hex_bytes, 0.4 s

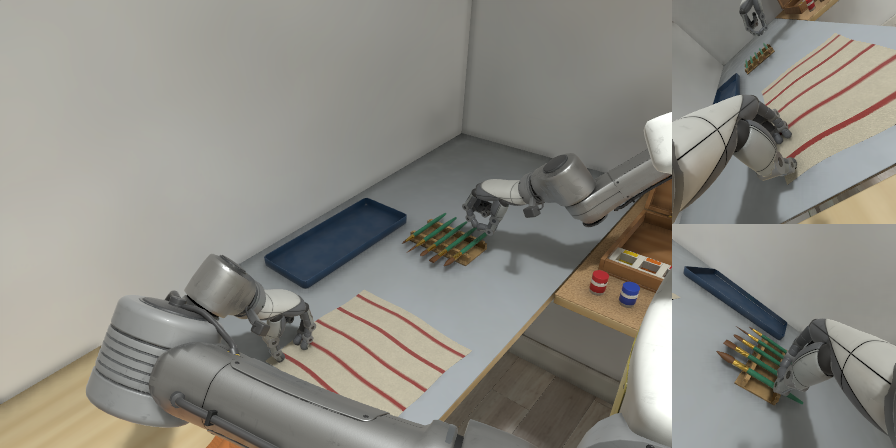R 279 672 1025, -20 96 19, -69 -28 67, 0, tips 19 45 122, 19 58 123, 7 47 73, -11 45 65. L -116 730 738, 0 100 0, -69 0 -72, 32, tips 15 -27 134, 26 -75 135, 6 -75 135, -11 -43 72. Base. Camera 747, -2 54 84, 100 5 0

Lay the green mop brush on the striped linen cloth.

82D7E39097F97E97F8F357E475A8077F289380D8027E38418007F3841800800800800800800B14800800800800800800800800800800800800800800800
